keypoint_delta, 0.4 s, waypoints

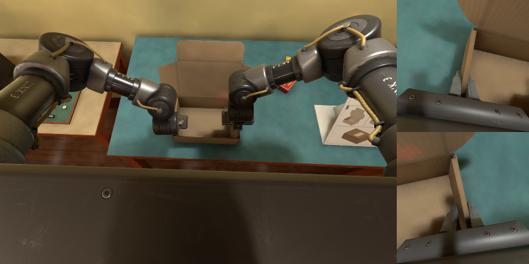R 153 702 350, 12 96 27, 99 -12 -4, 26. L -92 701 362, 2 87 50, 100 0 -5, 9. Base. Camera 746, 0 92 40, 100 0 0

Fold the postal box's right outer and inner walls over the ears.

R514509479498484539469492539 L499504500496500500505500499 B500500499
